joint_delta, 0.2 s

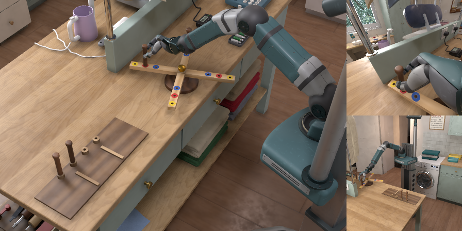R joints -5 59 78 -14 62, 829 103 132, 47 57 -67, 76 -64 -1, 12, tips 15 28 124, 15 67 126, 6 44 72. Torso joints 766. Camera -441 1053 1358, 53 -46 -71, -65 -76 1

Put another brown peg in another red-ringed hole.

R501497503500500501t500498501i500500500m500500502
